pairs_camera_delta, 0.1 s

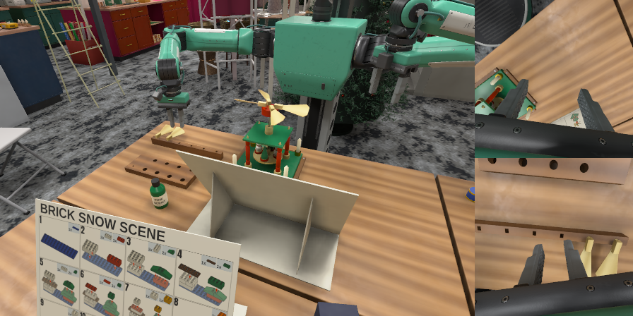R -235 -133 1033, 3 85 53, -99 -5 14, 28. L 419 -184 754, 2 82 57, 36 53 -77, 70. Base. Camera 606, -3 -82 -57

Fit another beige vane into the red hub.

R: position x=-36 y=+11 z=+47 rotation rx=+0.2 ry=+7.6 rz=+6.2 | L: position x=+0 y=+0 z=+0 | base forward=+0 left=+0 turn_left=+0.0
